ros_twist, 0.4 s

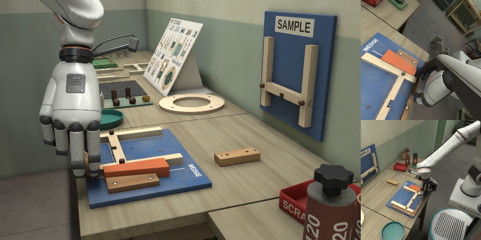R 378 215 47, -6 28 -96, -12 -95 -27, 55, tips 21 28 177, 35 105 178, 9 104 178, -14 57 94, -30 56 85. Base. Camera 392 -500 362, 24 91 -33, 97 -26 -2

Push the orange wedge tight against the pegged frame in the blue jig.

twist: {linear: {x: 0.005, y: -0.007, z: 0.106}, angular: {x: -0.08, y: -0.02, z: 0.42}}
gripper: {position: 0.055}
thumb: {thumb_x: 0.000, thumb_y: 0.000, thumb_z: 0.000}
index: {index_x: -0.003, index_y: -0.002, index_z: 0.001}
middle: {middle_x: 0.000, middle_y: 0.000, middle_z: 0.000}
ring: {ring_x: 0.000, ring_y: 0.000, ring_z: 0.000}
little: {little_x: 0.000, little_y: 0.000, little_z: 0.000}
cmd_vel: {linear: {x: 0.000, y: 0.000}, angular: {z: 0.000}}
